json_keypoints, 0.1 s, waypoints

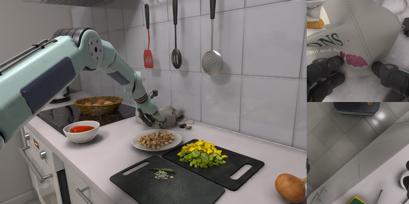R 530 34 239, 0 0 -100, 0 100 0, 152, tips 0 -92 177, 15 90 178, -15 90 178. L 302 1044 26, 27 50 -82, 78 -61 -12, 45, tips 0 34 176, 15 -33 178, -15 -33 178. Camera 373 46 389, -8 97 -25, 100 6 -6
{"right": {"points": [530.0, 33.8, 358.9, 530.1, -52.2, 238.8, 530.0, 120.1, 238.9], "thumb": [0.0, -91.8, 176.7], "index": [15.2, 90.1, 178.2], "middle": [-15.2, 90.1, 178.2]}, "left": {"points": [269.6, 983.4, 124.7, 327.4, 1024.2, 22.5, 276.8, 1063.8, 30.2], "thumb": [0.0, 34.2, 176.3], "index": [15.2, -33.0, 177.8], "middle": [-15.2, -33.3, 178.0]}}

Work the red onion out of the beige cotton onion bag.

{"right": {"points": [530.1, 34.2, 358.9, 530.1, -51.9, 238.9, 530.1, 120.4, 238.9]}, "left": {"points": [270.6, 984.9, 123.3, 326.2, 1026.9, 21.3, 280.3, 1063.1, 28.1], "thumb": [0.0, 30.2, 176.3], "index": [15.2, -29.0, 177.8], "middle": [-15.2, -28.2, 178.0]}}
